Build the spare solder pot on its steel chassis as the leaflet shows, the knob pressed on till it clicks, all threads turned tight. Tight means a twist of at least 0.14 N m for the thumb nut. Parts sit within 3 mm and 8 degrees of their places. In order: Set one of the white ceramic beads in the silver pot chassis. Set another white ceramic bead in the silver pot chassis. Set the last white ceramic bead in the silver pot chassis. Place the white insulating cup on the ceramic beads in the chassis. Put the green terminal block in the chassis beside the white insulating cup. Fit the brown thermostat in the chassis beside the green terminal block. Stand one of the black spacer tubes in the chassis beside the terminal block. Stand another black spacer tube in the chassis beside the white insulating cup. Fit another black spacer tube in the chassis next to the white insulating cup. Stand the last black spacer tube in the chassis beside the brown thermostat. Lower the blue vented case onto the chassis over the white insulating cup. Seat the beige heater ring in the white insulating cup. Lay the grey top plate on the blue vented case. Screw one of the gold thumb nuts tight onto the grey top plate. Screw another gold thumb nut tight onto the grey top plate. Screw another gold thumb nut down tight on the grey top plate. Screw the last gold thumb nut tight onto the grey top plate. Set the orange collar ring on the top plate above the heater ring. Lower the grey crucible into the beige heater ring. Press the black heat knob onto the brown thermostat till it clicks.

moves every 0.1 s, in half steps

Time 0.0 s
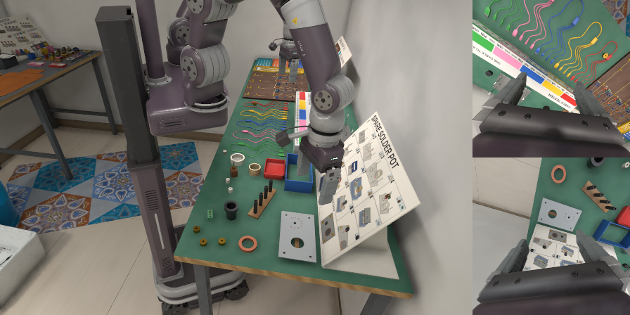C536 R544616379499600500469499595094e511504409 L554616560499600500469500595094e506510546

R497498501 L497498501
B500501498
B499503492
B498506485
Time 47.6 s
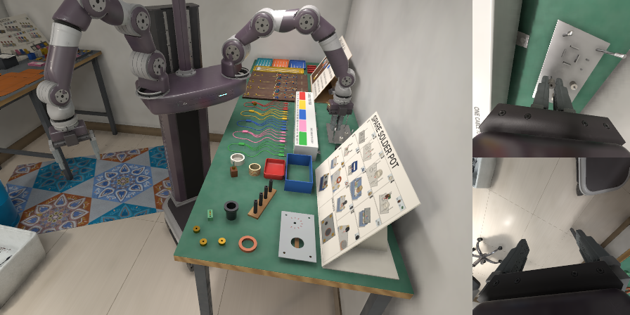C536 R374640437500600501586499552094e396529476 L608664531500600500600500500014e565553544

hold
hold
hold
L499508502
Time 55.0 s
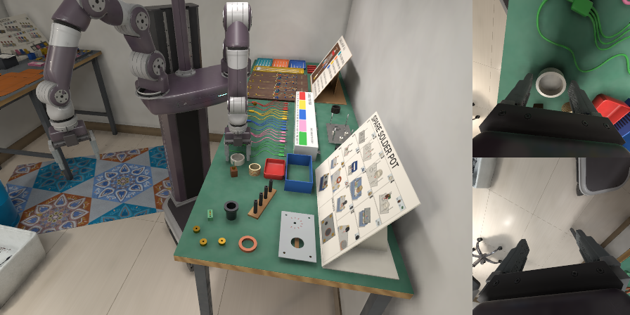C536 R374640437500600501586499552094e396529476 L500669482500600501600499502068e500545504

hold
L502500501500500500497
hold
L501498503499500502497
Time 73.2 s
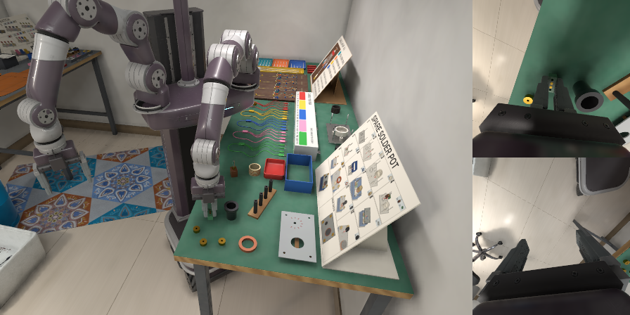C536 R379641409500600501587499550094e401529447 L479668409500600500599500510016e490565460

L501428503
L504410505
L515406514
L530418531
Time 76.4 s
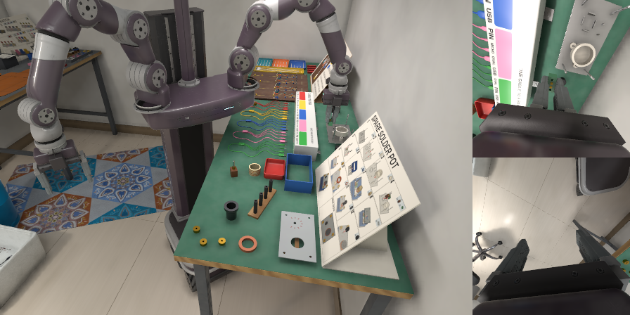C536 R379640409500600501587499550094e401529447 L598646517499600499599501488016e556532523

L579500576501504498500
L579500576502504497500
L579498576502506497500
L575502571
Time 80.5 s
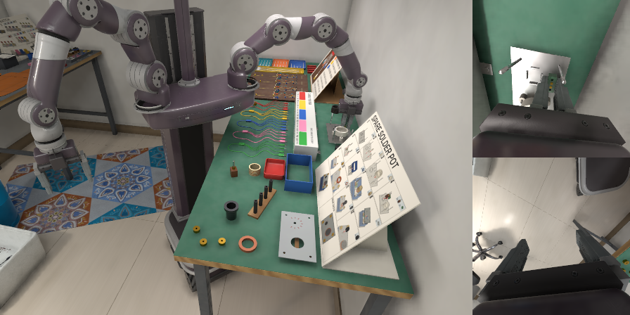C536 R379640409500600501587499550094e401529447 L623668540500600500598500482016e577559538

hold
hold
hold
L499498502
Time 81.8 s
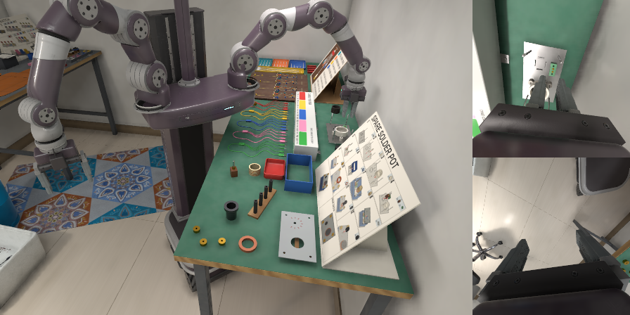C536 R379640409500600501587500550094e401529447 L621651538500600499599500483024e571545536

L430476432499492502500
L422492425499490502500
L421498424499490502500
L421500426499490502503
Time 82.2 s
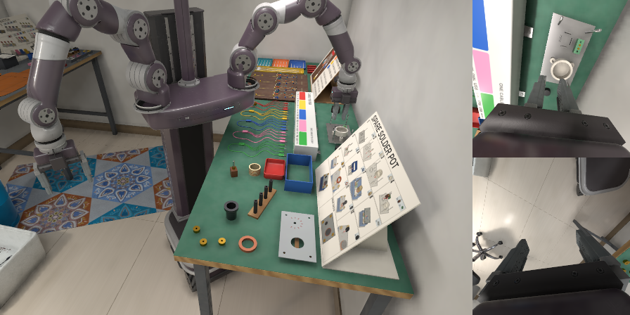C536 R379640409500600501587500550094e401529447 L605648523500600500599500490027e562536527

L419500425499490502500
L419500425499492502500
L421500426499492502500
L419500425499490502504
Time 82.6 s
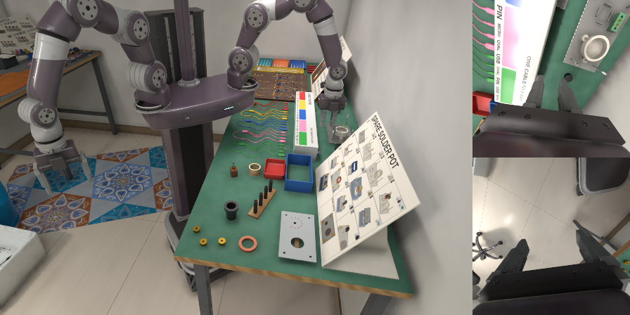C536 R379640409500600501587500550094e401529447 L588648507501600500600499497030e553531518

L418502427499490502500
L416502430498490503500
L411502434498490503500
L408502439499490502503
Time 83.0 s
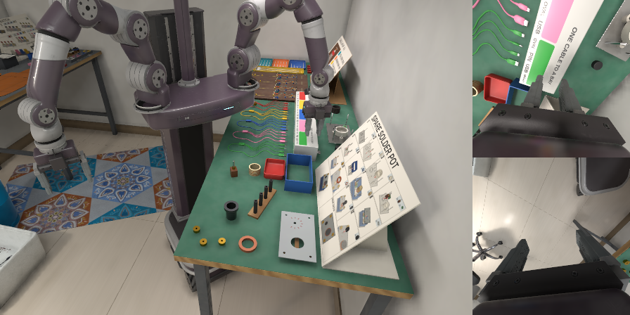C536 R379640409500600501587500550094e401529447 L570648492500600501600500504034e544528509

L405502445499490502500
L403502448496492502500
L401502454496492502500
L398504459499490502503
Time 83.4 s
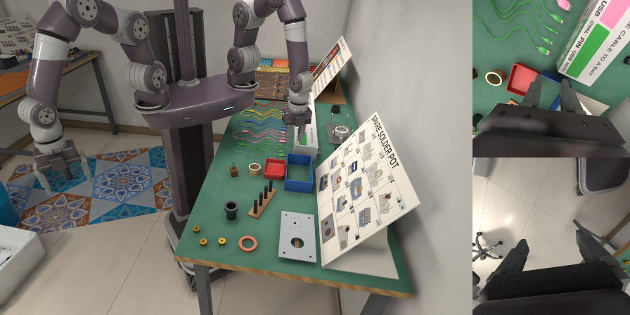C536 R379640409500600501587499550094e401529447 L550648481501600501599499511037e532526502

L396504463499490502500
L395504464498490503500
L397504465498490503500
L397502465498492503504
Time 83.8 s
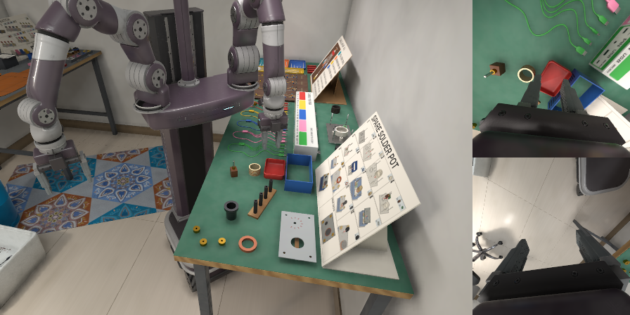C536 R379640409500600501587499550094e401529447 L528649473502600501598498519040e519526495

L398502464498492503500
L398504464500490504500
L403504467500490504500
L409502471498492503500
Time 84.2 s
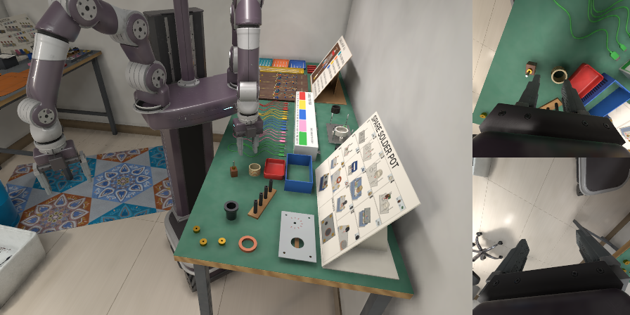C536 R379640409500600501587499550094e401529447 L507650465502600501597498526044e506528491

L431502478498494503500
L455502486
L477500495501498503500
hold
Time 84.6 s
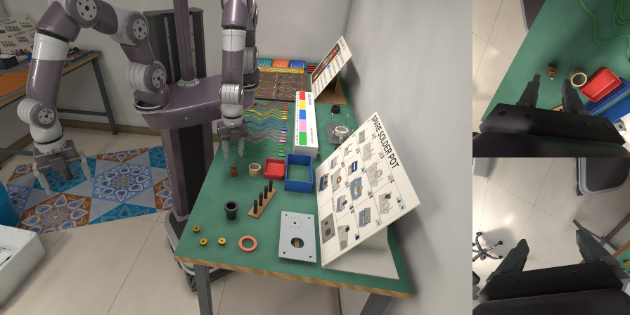C536 R379640409500600501587499550094e401529447 L496650461501600501596499529044e500529489

hold
hold
hold
hold
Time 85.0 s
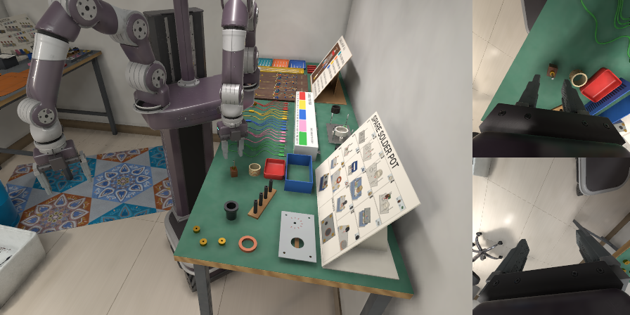C536 R379640409500600501587499550094e401529447 L496650461501600501596499529044e500529489

L501500503
hold
L503500502
hold
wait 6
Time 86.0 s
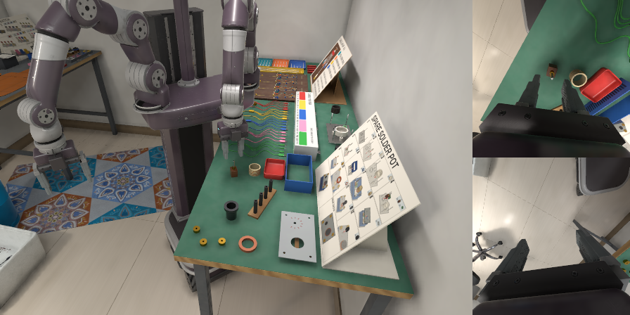C536 R379640409500600501587499550094e401529447 L496650461501600501596499529044e500529489

L502508501499506502500
L504520500499512502500
L504532500500512500500
L504540500500508500500
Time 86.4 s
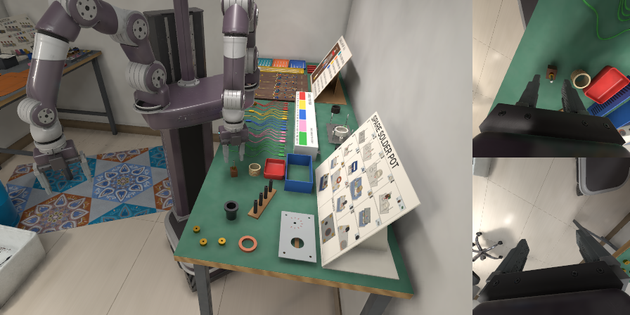C536 R379640409500600501587499550094e401529447 L497656461500600501598500522044e500532486

L502548501
L501550503
L501542503
L501532503
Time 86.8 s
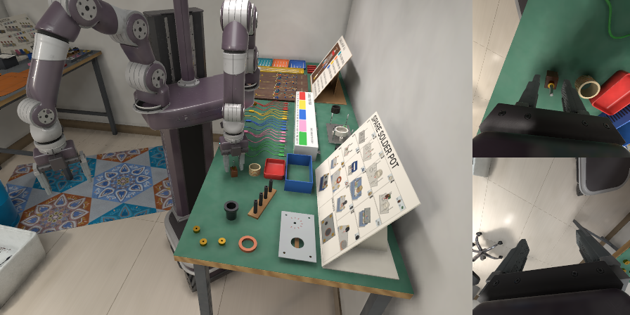C536 R379640409500600501587499550094e401529447 L497666461500600501598500521044e499540479

L502518501
hold
hold
L501498503500500500497
hold
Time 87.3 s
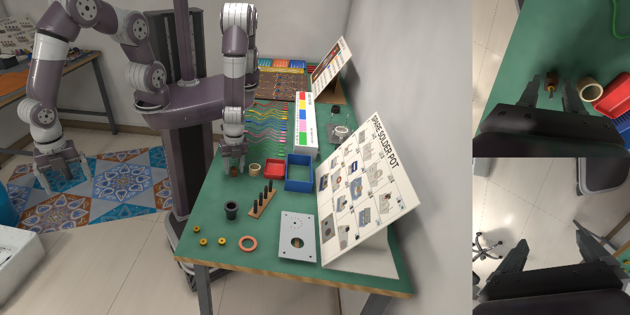C536 R379640409500600501587499550094e401529447 L497668461500600501598500521042e499542478

L499498502500500500497
L501498503500500500497
L501498503500500500497
L502500501498500499497
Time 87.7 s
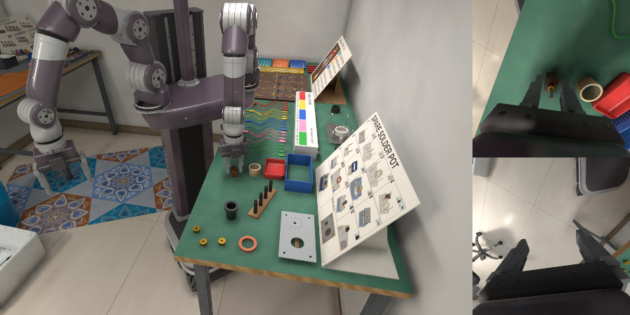C536 R379640409500600501587499550094e401529447 L497667461500600501598500521036e499542478

L502500501497500501497
L501498503499500502497
L501498503500500500497
L501498503500500500497
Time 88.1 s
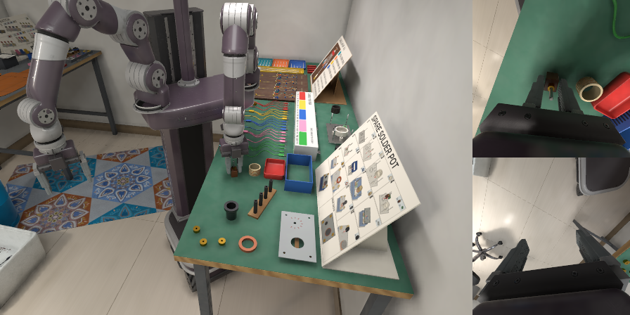C536 R379640409500600501587499550094e401529447 L497667461500600500598500521030e499542478

L501498503500500500497
L502498501500500500497
L502500501500500500497
L501500503500500500497
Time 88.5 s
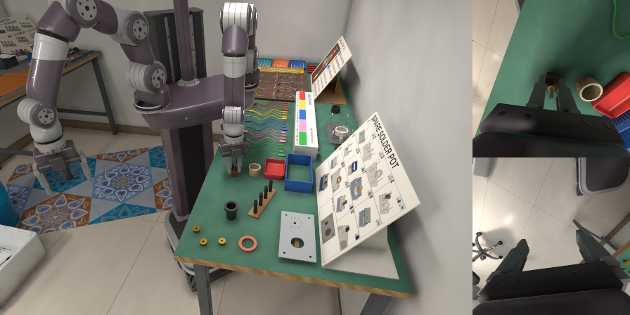C536 R379640409500600501587499550094e401529447 L497667461500600500598500521025e499542478

L501500503500500500497
hold
L501500503500500500497
hold
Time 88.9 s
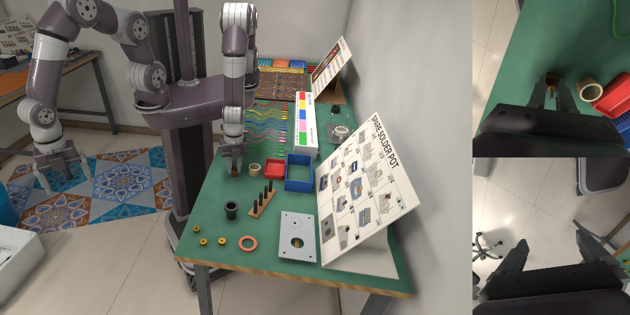C536 R379640409500600501587499550094e401529447 L497667461500600500598500521023e499542478

L501500503500500500497
hold
hold
L501480503
L501458503
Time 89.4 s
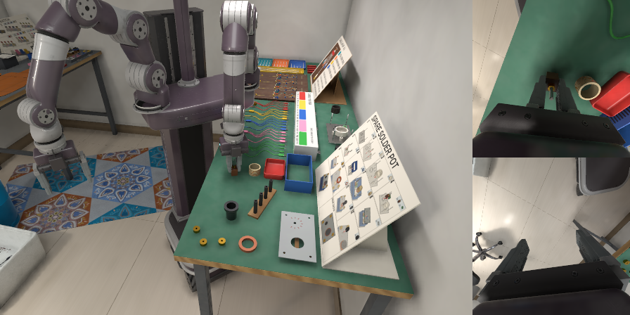C536 R379641409500600501587499550094e401529447 L497665461500600500598500521023e499541479

L500430500
L503410502
L519406507500502500500
L541418514500504500500
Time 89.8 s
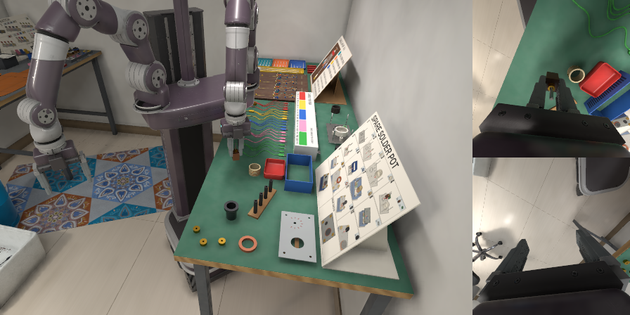C536 R378640409500600501587499550094e401529447 L499647462500600500598500520023e502527490

L570450523502506501500
L594482531503506499500
L603498532501506498500
L605500533501508498500
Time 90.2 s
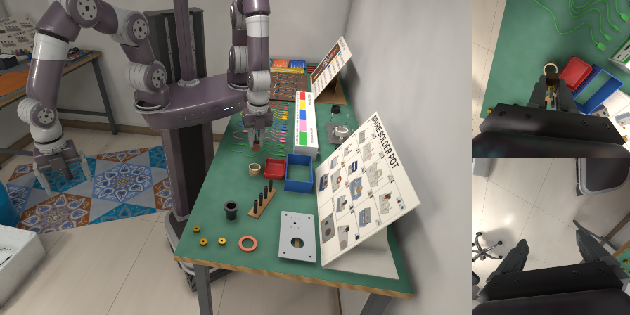C536 R379640409500600501587499550094e401529447 L519642468499600500599501515023e512522498

L604500537501508498500
L602500541499508497500
L602498545500508496500
L601498550502508497500
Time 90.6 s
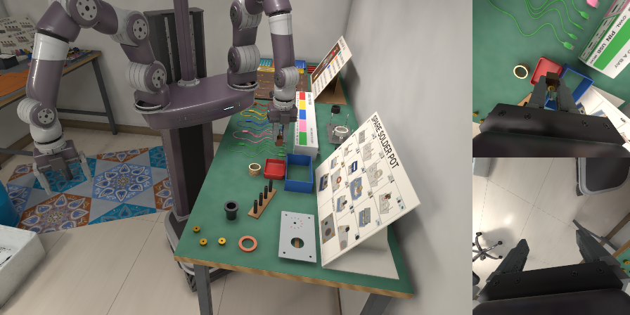C536 R379640409500600501587499550094e401529447 L540642476498600500600502509023e524522502

L597500557502508497500
L592500563502508497500
L588500567499508497500
L584500572499508497500
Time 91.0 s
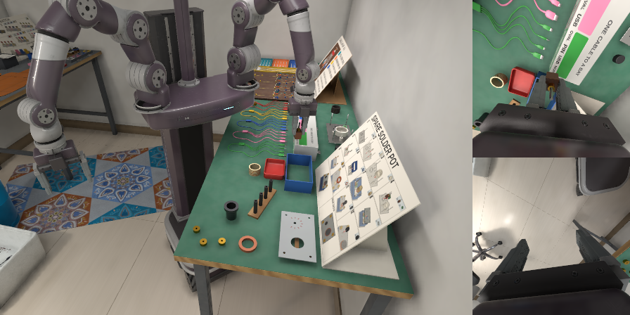C536 R379640409500600501587499550094e401529447 L559642489498600499600502503023e534523509

L582500576502508497500
L580498579502506497500
L578498578502508497500
L577500580502508497500
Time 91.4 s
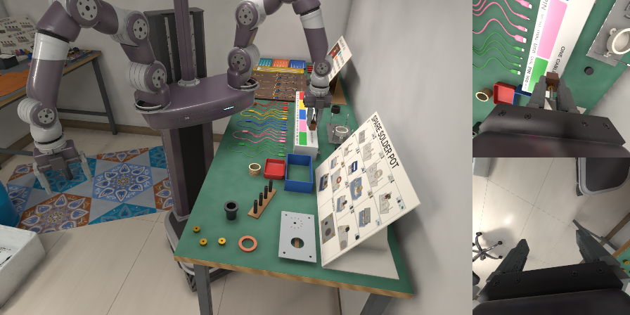C536 R379640409500600501587499550094e401529447 L576642505499600499600501497023e543524517

L577500580503508499500
L578500578503508499500
L577500580502508497500
L577498580502506497500
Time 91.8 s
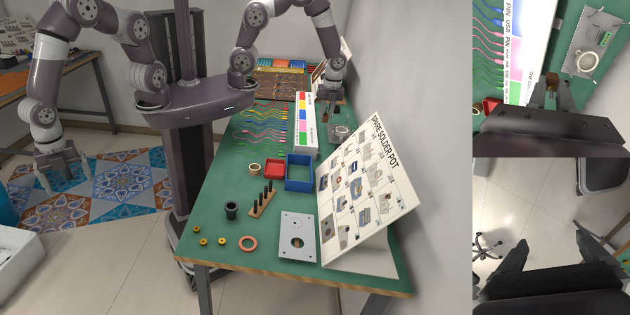C536 R379640409500600501587499550094e401529447 L592643521499600499600501491023e552528526

L576498579501506498500
L578500578501508498500
L577502577501508498500
L573508575501508498500
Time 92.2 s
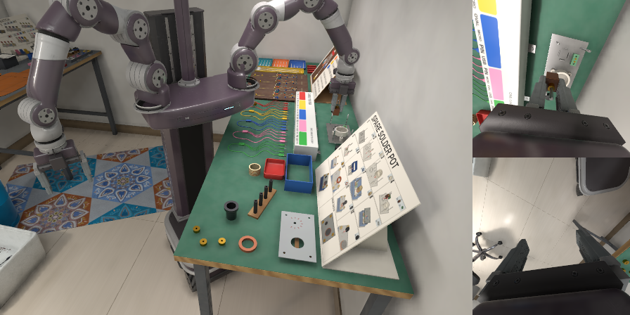C536 R379640409500600501587499550094e401529447 L609643537498600498599501485023e561534535

L555528556
L534552536501502498500
L517566518
L505570508
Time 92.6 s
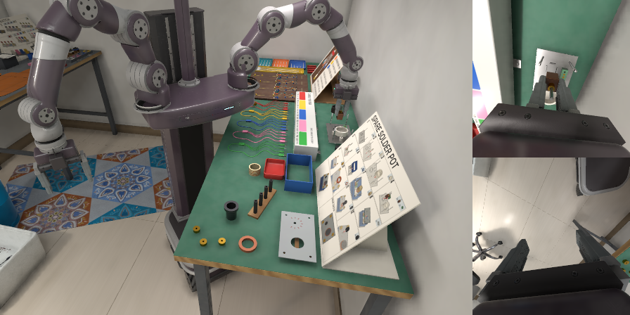C536 R379640409500600501587499550094e401529447 L616655543498600498599502483023e569544539

L499558502
L499540502
L499520502501500498500
L499506502
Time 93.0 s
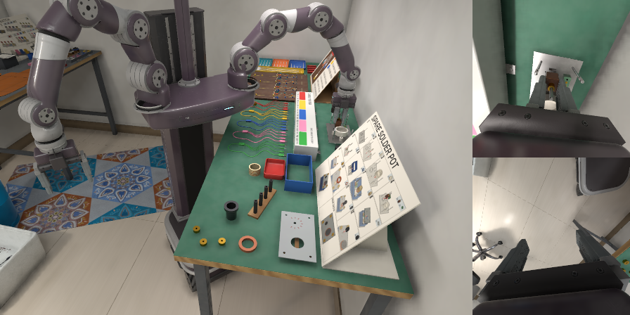C536 R379640409500600501587499550094e401529447 L615662543498600499599501483023e572550540

hold
hold
hold
hold
L498498499
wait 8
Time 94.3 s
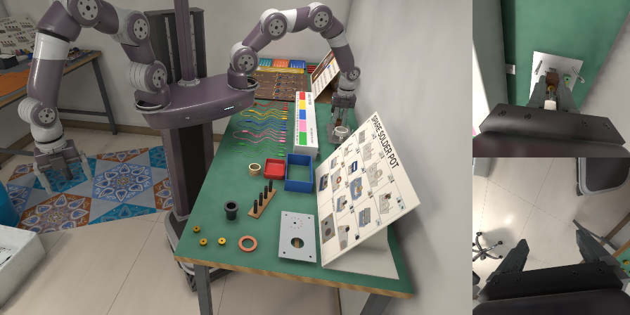C536 R379640409500600501587499550094e401529447 L615662543499600499599501483023e572550540

L497504501500504500500
L497510501
L500514500
L500514500500502500500
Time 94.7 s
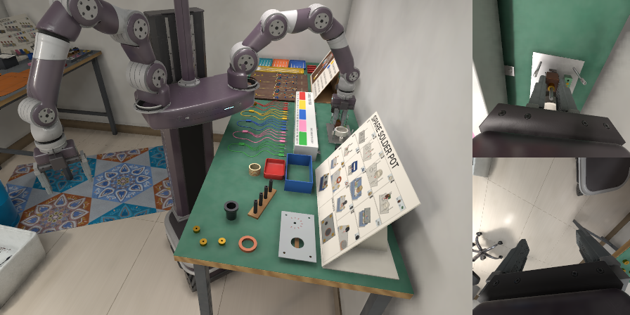C536 R379640409500600501587499550094e401529447 L615664543499600499598501482023e573552540

hold
L497502501501500498508
hold
hold
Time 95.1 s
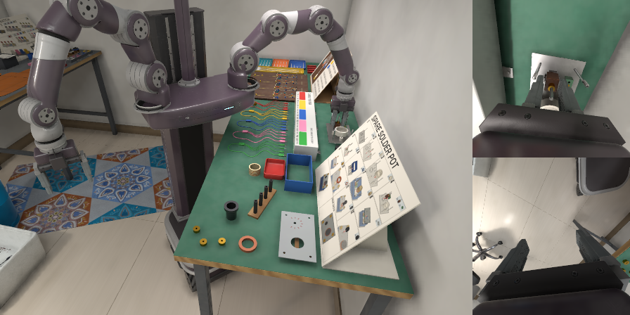C536 R379640409500600501587499550094e401529447 L615666543499600499598501481031e573553540

hold
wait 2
L500478500
L500454500
L495430497
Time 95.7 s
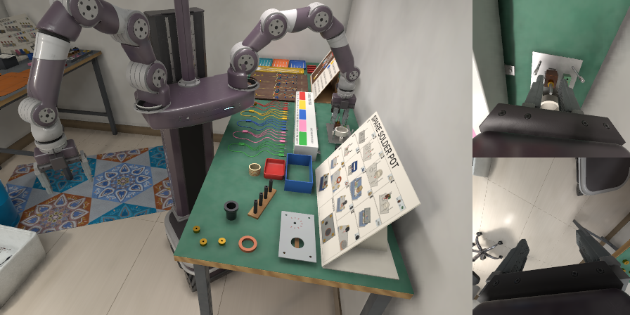C536 R379640409500600501587500550094e401529447 L615661543499600499598500481031e572549539

L486418489
L467436462499500502500
L448464436
L436486422
